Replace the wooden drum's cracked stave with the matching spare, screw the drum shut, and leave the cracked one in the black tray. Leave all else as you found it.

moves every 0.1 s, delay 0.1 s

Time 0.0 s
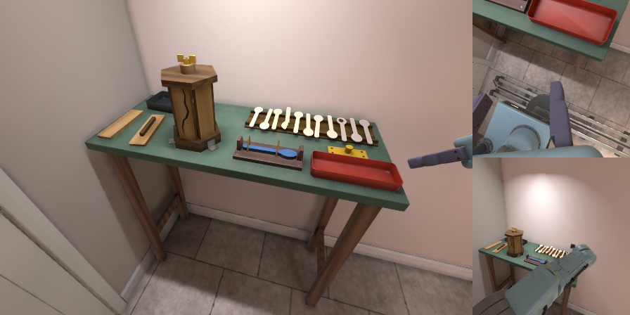C540 R593560321482577561596500528072e552521226 E516539

hold
R500497500
R500491500e500491500
R500483500e500482500
R500476500e500478500
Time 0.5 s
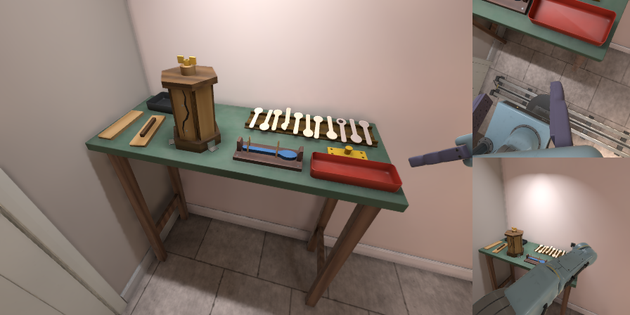C540 R593559321482577561596500528072e552523226 E516539

R500475500e500479500
R500477500e500479500
R500479500e500479500
R500480500e500479500
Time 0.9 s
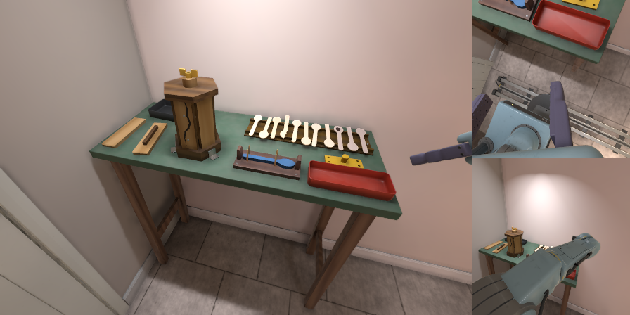C540 R593558321482577561596500528072e552522226 E516539

R500485500e500479500
R500493500e500486500
hold
hold
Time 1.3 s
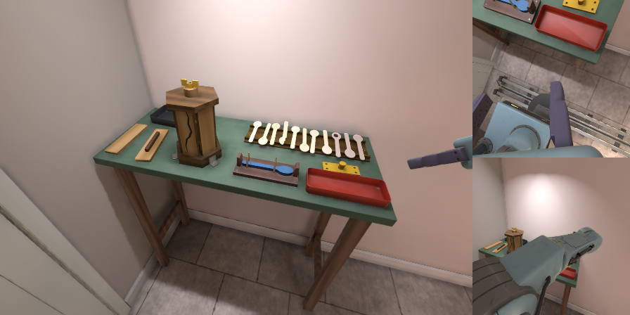C540 R593560321482577561596500528072e552521226 E516539

hold
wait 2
B500503500
B500509500
B500517500
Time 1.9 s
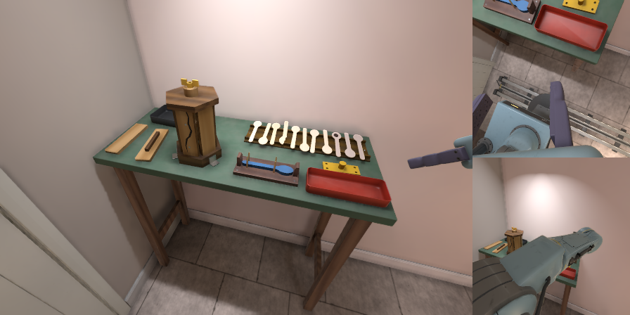C540 R593560321482577561596500528072e552521226 E516539

B500524500
B500530500
B500536500
B500543500
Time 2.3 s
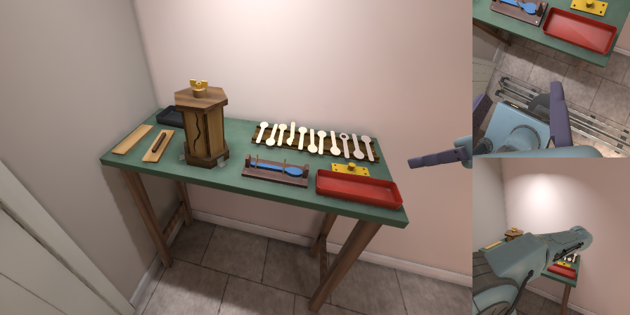C540 R593560321482577561596500528072e552521226 E516539

B500548500
B500553499
B500558499
B500562500
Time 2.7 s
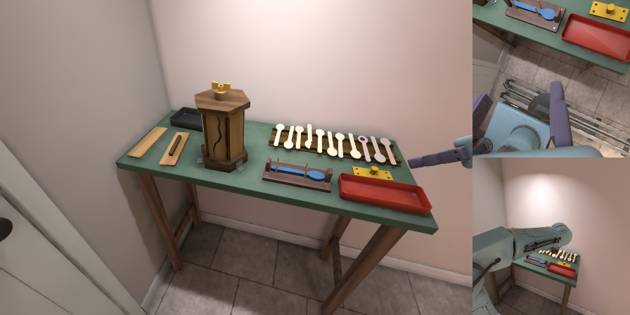C540 R593560321482577561596500528072e552521226 E516539

B500564500
B500566500
B500567500
B500569500
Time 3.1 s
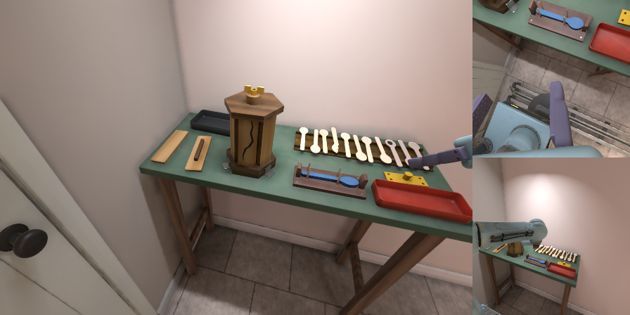C540 R593560321482577561596500528072e552521226 E516539

B500569499
B500569499
B500568500
B499566500
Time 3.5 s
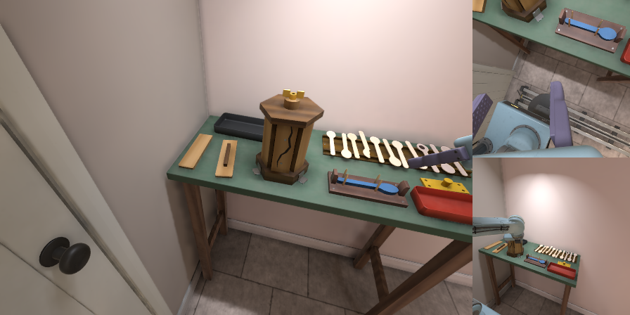C540 R593560321482577561596500528072e552521226 E516539

B499563500
B500560500
B500556500
B500551500
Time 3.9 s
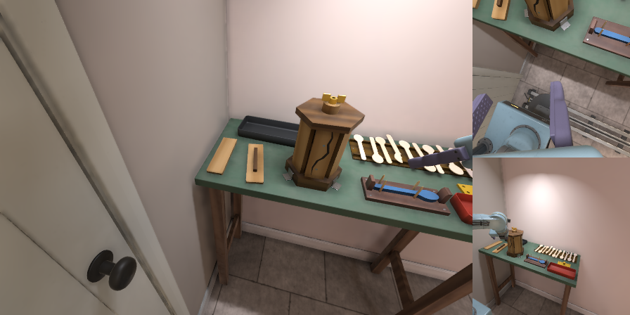C540 R593560321482577561596500528072e552521226 E516539

B500546500
B500540499
B500534499
B500528500
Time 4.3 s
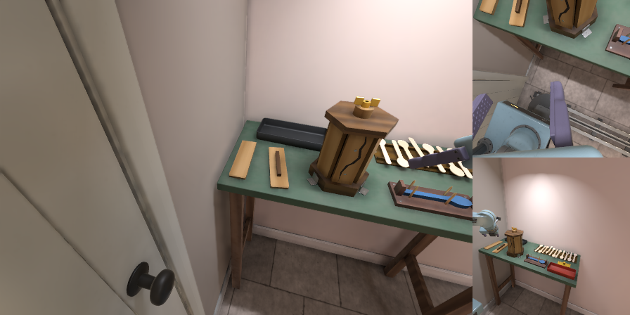C540 R593560321482577561596500528072e552521226 E516539

B500521500
hold
hold
hold
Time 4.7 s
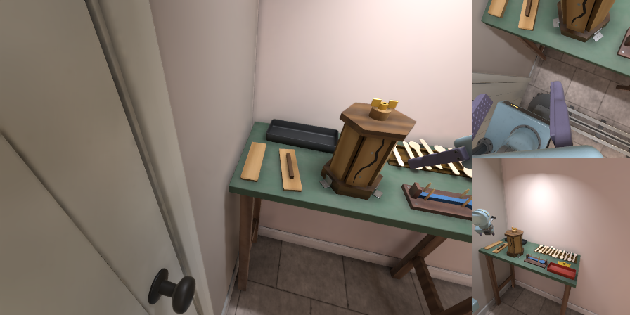C540 R593560321482577561596500528072e553521226 E516539

hold
hold
hold
hold
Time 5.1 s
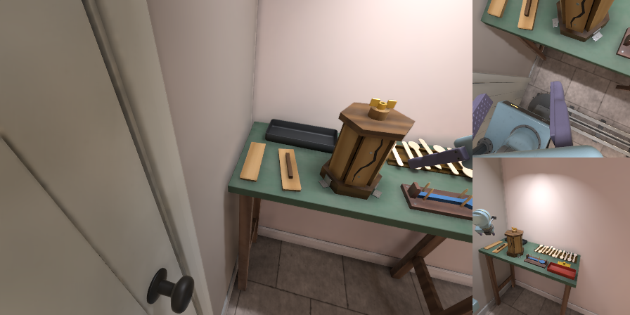C540 R593560321482577561596500528072e552521226 E516539

hold
E490500
E465498
E431497
E403496
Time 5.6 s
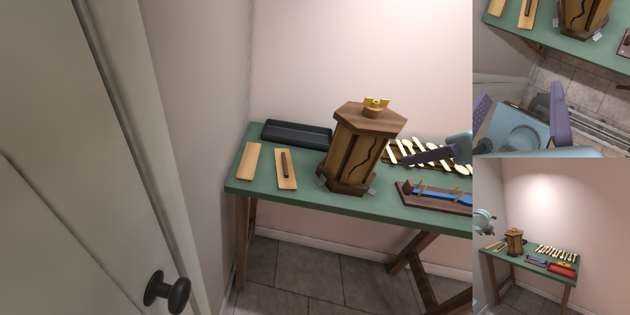C539 R589560325479577560595500532072e552521228 E513539

E390495
E397495
E422497
hold
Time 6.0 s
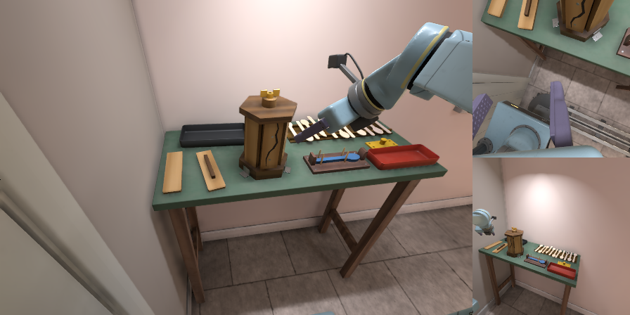C538 R539560353456577546572500569072e546522250 E488538

hold
hold
hold
hold
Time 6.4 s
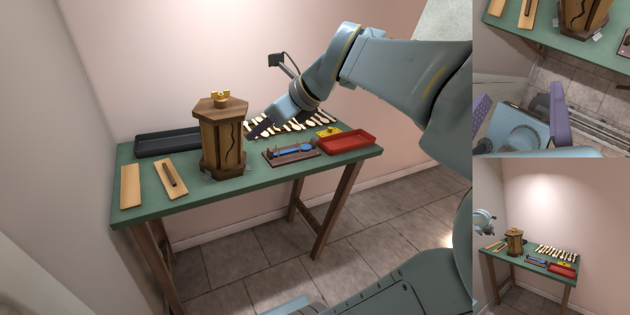C538 R520561357449577539561500579072e542522256 E480538

hold
hold
R498499506499502500500
R495498514499504499500
R490497526498507498500
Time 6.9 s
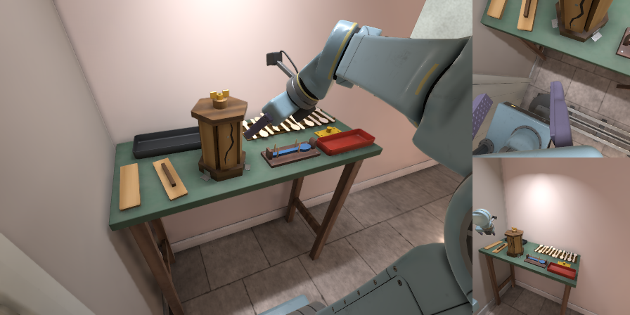C538 R519560359450577539562501578072e541522257 E479538

R485495536496510498500
R481495544495513498500
R478495548496515497500
R476495549497516497500
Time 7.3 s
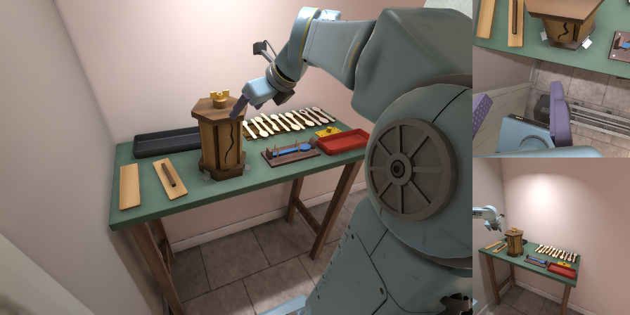C538 R512558375460582541575503567072e536521271 E479538

R475496549497516497500
R475497549497516497500
R474497548498516497500
R476497544499515498500
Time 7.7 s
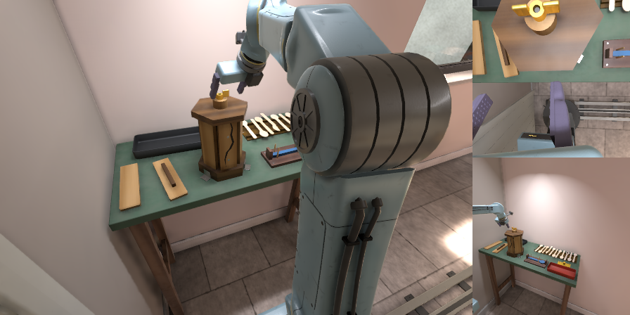C538 R501556397474585545588502547072e527523291 E479538

R479498539500514498500
R485499528500510498500
R490500516500506499500
R496499507
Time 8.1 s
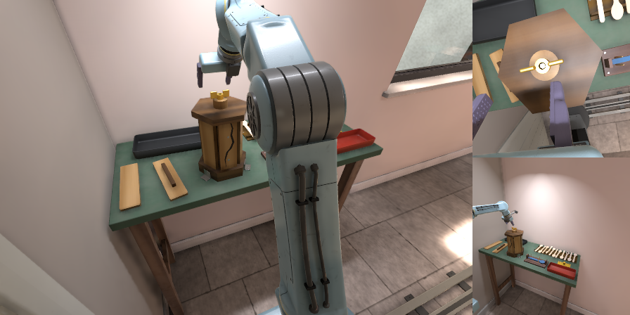C538 R494556411485587547595500530072e518529308 E479538

hold
hold
hold
R495503505
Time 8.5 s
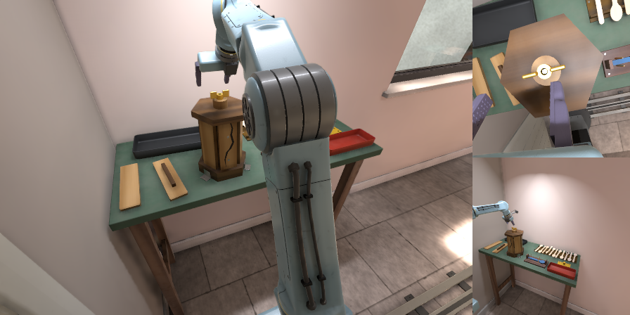C538 R493556413485587548596500529072e516531311 E479538

R489505510
R482509516
R479511518
R482516516
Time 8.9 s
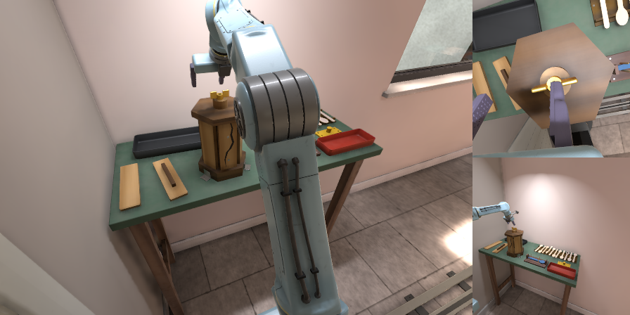C538 R487558418485587548596500529072e513533315 E479538

R488519511
R495516504
R497512500
R495506493
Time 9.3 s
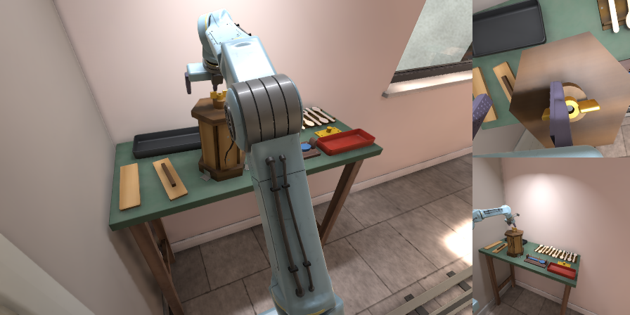C538 R483566422486587548596500529072e510537320 E479538

R493502487500501500500
R496499483
R500499482500501500500
R507500482
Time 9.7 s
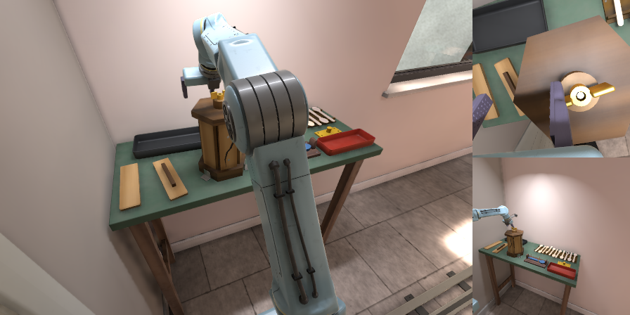C538 R481566416486586548596500528072e510534315 E479538

R513500482500501500500
R523499490
R529499501
R525500515499501500500
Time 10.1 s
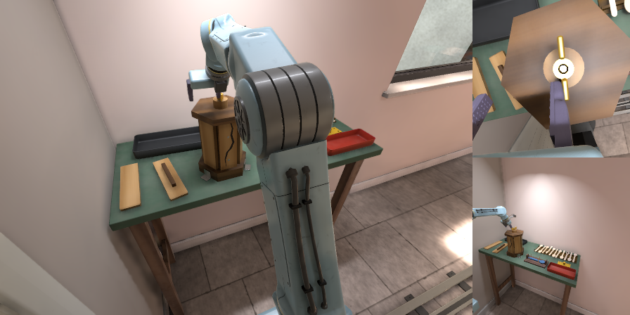C538 R488566411486586549596500527072e514530308 E479538

R517500525
R500501530500501500500
R485501526
R474500512501501499500
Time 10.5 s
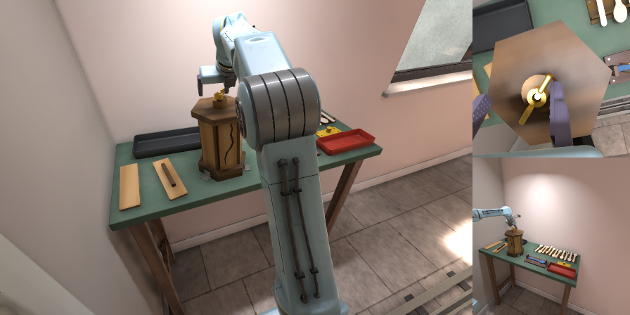C538 R492566420487587548597500526072e514533315 E479538

R470500498
R477499482500501500500
R487500473
R503500471
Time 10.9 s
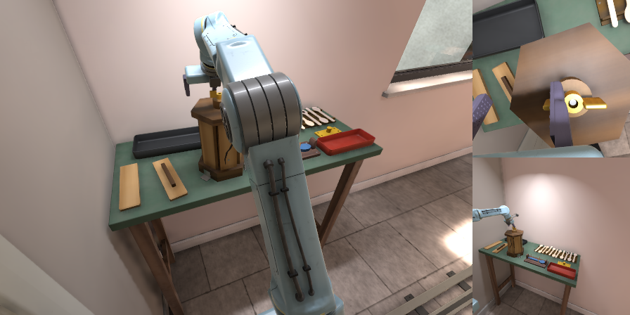C538 R482566418488587549597499524072e509535317 E479538

R518500477500501500500
R527500492
R528500507
R521500521500501500500
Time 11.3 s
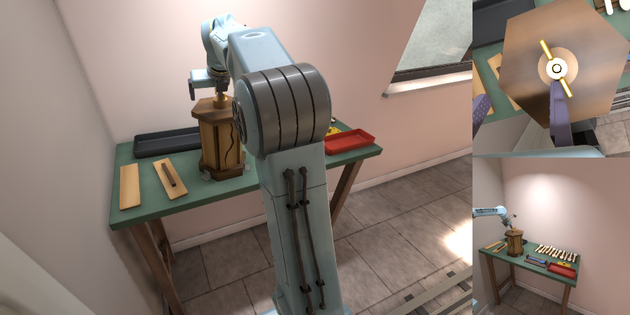C538 R489566411488587549597500524072e513530307 E479538

R510499529
R492500528500501500500
R479501520500501500500
R472500504500501500500
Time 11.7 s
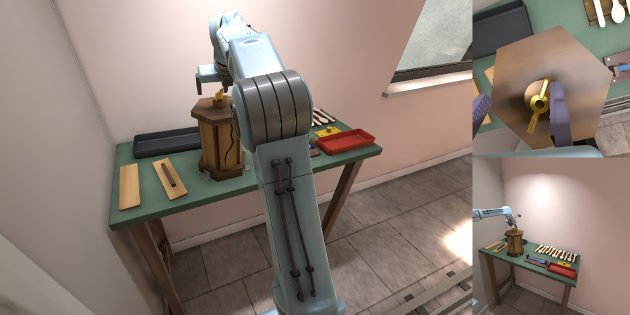C538 R490566422489587549597500522072e512534316 E479538

R472500490
R481500477
R494500470500501500500
R512500474
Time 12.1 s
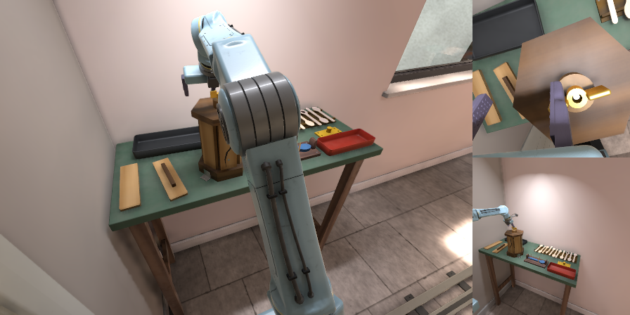C538 R482566416490587549598500521072e508535315 E479538

R524499483500501500500
R529500500
R526500514500501500500
R515500525
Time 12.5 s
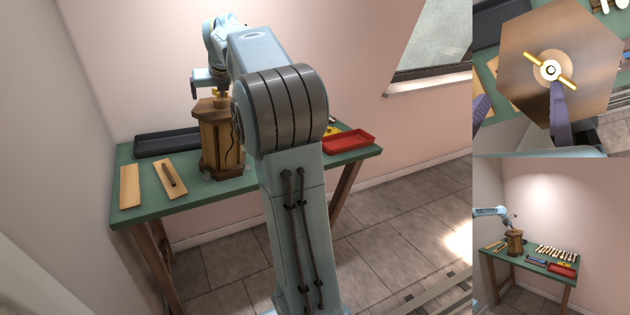C538 R491566412490587549598500520072e513530308 E479538

R501500530500501500500
R485501525500501500500
R474501514
R471500497
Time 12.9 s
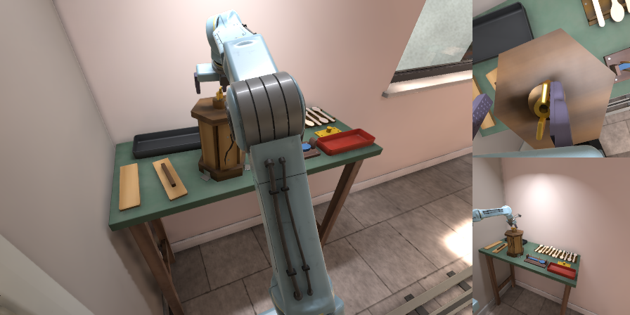C538 R489566422491587549598500519072e510535317 E479538

R475499483500501500500
R488500473500501500500
R502500470
R519500477500501500500
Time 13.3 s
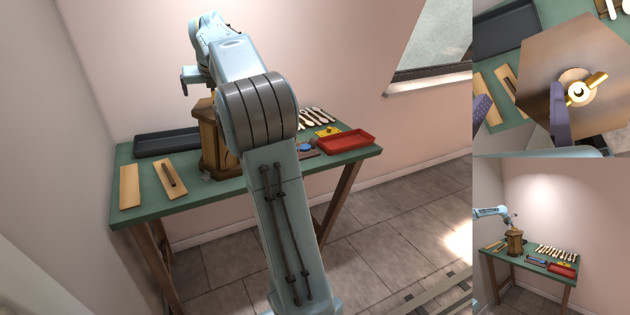C538 R482566415491587549598500518072e507534314 E479538

R528499491
R527500508
R522500520500501500500
R509500528
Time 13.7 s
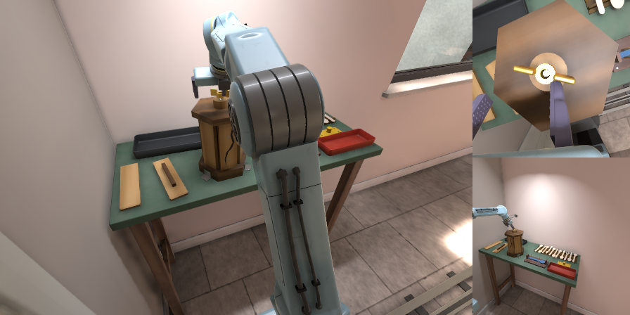C538 R492565413492586549599500517072e512530308 E479538

R493501529500501500500
R478501519
R471500505500501500500
R474499488e493499494
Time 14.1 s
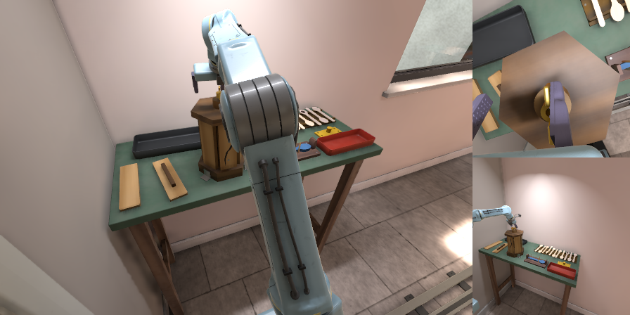C538 R488565422492587549599500515072e508536318 E479538

R480500477500501500500e499489480
R496500471
R510500473
R524499485500501500500
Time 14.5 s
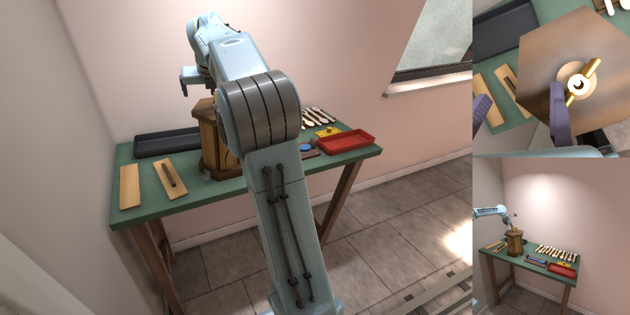C538 R483565413493587550599500514072e508533312 E479538

R529500499
R523501515
R515500524500501500500
R501501526
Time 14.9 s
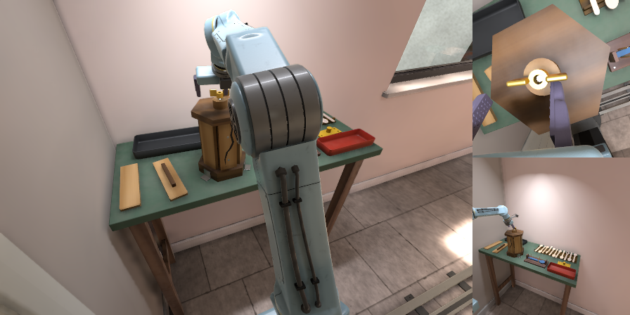C538 R493565415494586550599500513072e512531309 E479538

R491500521500501500500
R487499514500501500500
R489500507500501500484
R500502495
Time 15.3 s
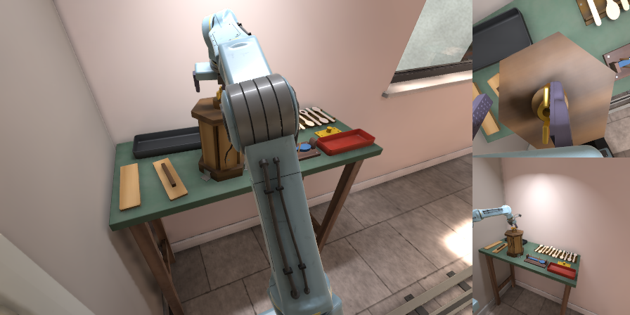C538 R490565423494587550599500512072e509536319 E479538

R511503486500500500466
R511503485
R504505489
R499504494
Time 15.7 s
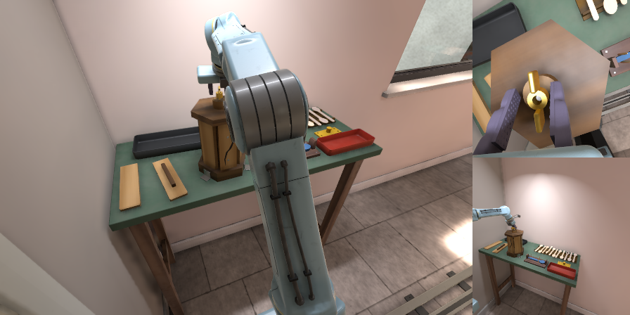C538 R492567418494587550599500512037e510534314 E479538

hold
hold
hold
R498500500500502500500
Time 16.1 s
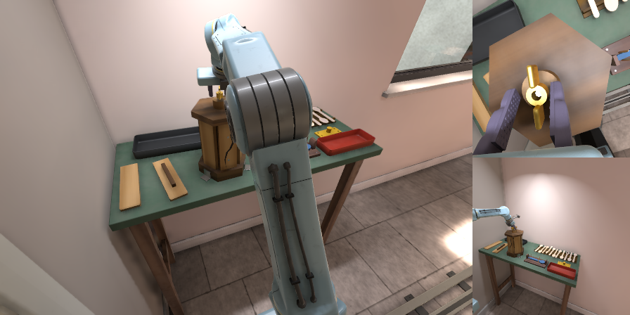C538 R492567417494587550599500511037e510533312 E479538

R496499500500503500463
R496500500500502500500
hold
hold
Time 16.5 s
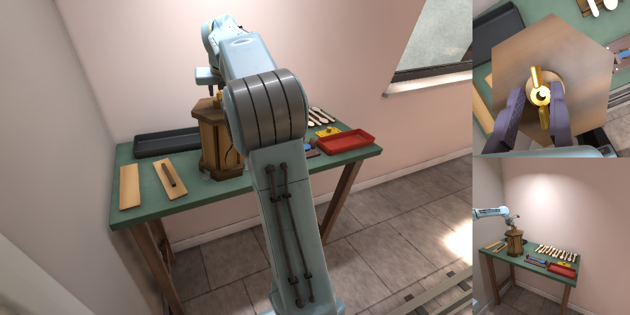C538 R491567417496587550600500509025e509533313 E479538

hold
hold
R500500500500499500500
R500499501500493500500
